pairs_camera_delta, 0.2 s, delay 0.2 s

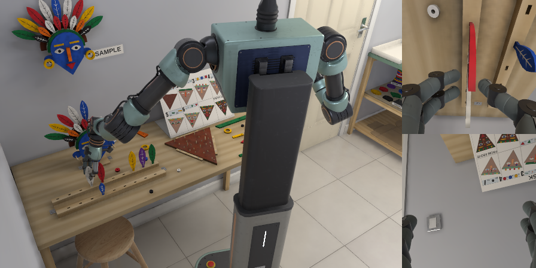R 330 -359 1794, -36 7 93, -92 11 -37, 126, tips 0 -75 146, 12 74 147, -12 74 147. L -481 170 1634, -29 87 40, 54 49 -68, 22, tips 0 20 146, 12 -19 147, -12 -19 146. Base. Camera 1979, 1 -81 -58

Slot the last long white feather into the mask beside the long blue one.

R: position x=+0 y=+0 z=+0 index index_x=+0 index_y=+0 index_z=+0 middle middle_x=+0 middle_y=+0 middle_z=+0 | L: position x=-1 y=+1 z=+1 grip=-10 thumb thumb_x=+0 thumb_y=-6 thumb_z=+0 index index_x=+0 index_y=+5 index_z=+0 middle middle_x=+0 middle_y=+5 middle_z=+0 | base forward=+0 left=+0 turn_left=+0.0
